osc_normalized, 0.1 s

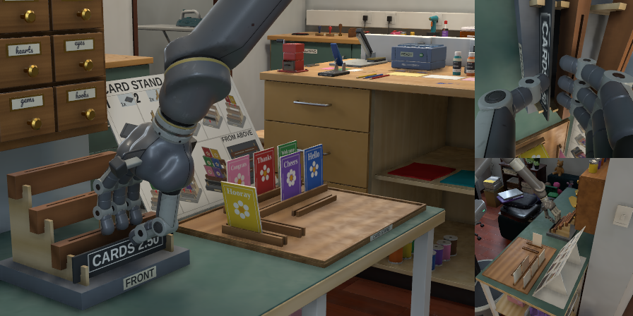R 673 227 93, 46 -16 -87, 83 -28 49, 11, tips 0 -18 176, 30 16 178, 0 16 178, -30 16 178. Base. Camera 174 1230 448, 30 -93 -22, -95 -31 0

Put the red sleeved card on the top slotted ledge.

[-0.021, -0.123, 0.040, 0.043, 0.012, 0.005, 0.85, 0.000, 0.000, 0.000, 0.000, 0.000, 0.000, 0.000, 0.000, 0.000, 0.000, 0.000, 0.000, 0.000, 0.000, 0.000]
